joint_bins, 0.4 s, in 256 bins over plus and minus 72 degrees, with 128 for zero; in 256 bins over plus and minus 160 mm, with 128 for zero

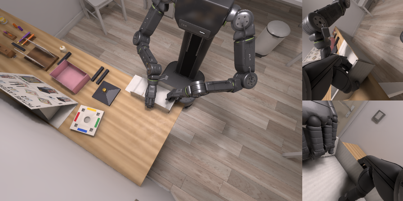R joints 31 21 -48 101 12 -62 33, 555 -24 821, 22 9 -97, 91 35 23, 81, tips 12 -10 102, 17 81 106, 3 90 106, -11 90 102, -24 87 86. L joints 34 39 -47 109 62 -63 -48, 484 87 828, 34 2 -94, -1 100 1, 28, tips 12 -22 103, 18 -63 105, 3 -63 105, -10 -60 102, -23 -79 90. Torso joints 694. Base. Camera 869 167 1734, -32 -21 -93, -51 86 -2

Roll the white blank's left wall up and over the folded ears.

128 128 128 128 128 128 128 248 128 128 128 128 128 128 128 128 128 128 128 128 128 128 128 134 128 121 129 120 121 137 38 128 122 127 128 133 127 128 131 127 128 130 128 127 130 128 128 128 128 128
